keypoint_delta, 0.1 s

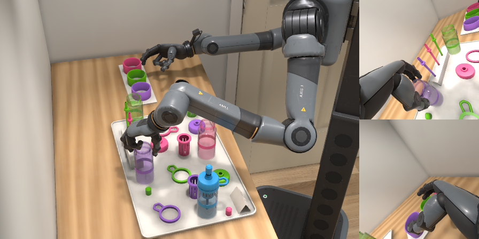R -98 1081 1624, -57 25 -78, -81 0 59, 75, tips 17 1 123, 28 93 125, 6 93 125, -13 40 67. L -109 1054 1135, 0 100 0, 92 0 -38, 55, tips 17 -11 124, 27 -83 125, 6 -83 124, -13 -40 67. Camera 1183, 0 64 77, 100 0 0

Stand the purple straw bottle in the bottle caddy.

R500500500504500497496500503t500500500i500500500m500500500r500500500 L500500500494499502507499497t500496500i500505500m500505500r500500500
